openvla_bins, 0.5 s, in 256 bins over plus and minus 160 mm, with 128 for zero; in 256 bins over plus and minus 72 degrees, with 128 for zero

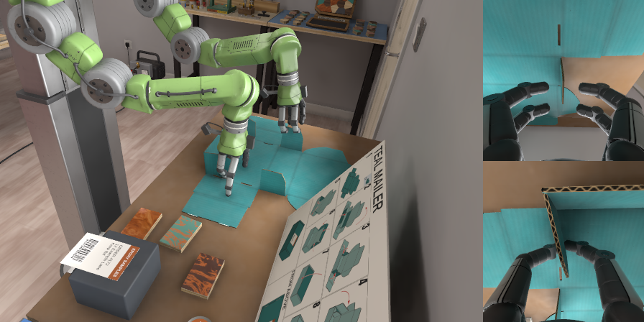R -28 37 942, -9 80 59, 33 -53 78, 0, tips 15 -6 146, 18 7 143, -18 66 147, -18 -68 146. L 163 -99 1059, 19 85 50, 33 -53 78, 40, tips 19 28 130, 18 -28 131, -18 -28 131, -18 28 131. Base. Camera 593, 6 -81 -58

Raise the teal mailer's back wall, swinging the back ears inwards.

128 128 128 128 128 128 0 128 128 128 128 128 128 128 128 128 128 128 128 128 143 139 128 128 128 81 128 128 128 128 128 128 128 128 128 128 128 128 128 128 128
